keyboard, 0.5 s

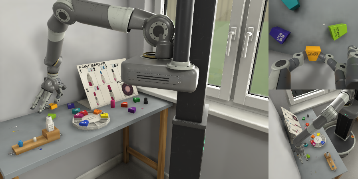R -503 486 1185, -17 98 6, -49 -3 -87, 30, tips 0 -29 176, 30 108 170, 0 25 178, -30 108 170. Camera 541, 0 31 95, 100 -1 0

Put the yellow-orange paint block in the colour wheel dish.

> d29 r3 s10 i3 q37 x15 thumb 0 2 -1 index 0 -1 1 middle 0 -2 -1 ring 0 -1 1
